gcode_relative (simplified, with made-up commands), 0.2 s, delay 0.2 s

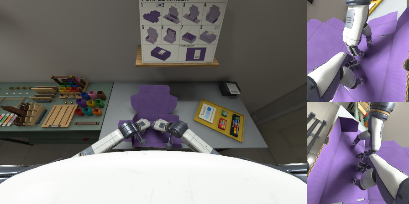R 349 -43 818, 15 -4 -99, 40 92 2, 25, tips 15 29 123, 20 68 125, 5 70 125, -12 71 122, -28 74 109. L 347 53 817, -1 1 -100, -71 70 1, 32, tips 15 -22 124, 21 -68 125, 4 -70 125, -12 -72 122, -28 -74 109. Base. Head 0 57. Camera 117 0 1548, 54 0 -84, 0 -100 0

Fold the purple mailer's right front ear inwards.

T1 G91 G1 X-10.1 Y-13.2 Z31.6 A-0.1 B0.0 C-0.9 S31.9
T1 M100 (index) -0.1 1.1 0.2
T2 G91 G1 X0.5 Y0.1 Z0.1 A0.0 B0.0 C0.0 S33.2
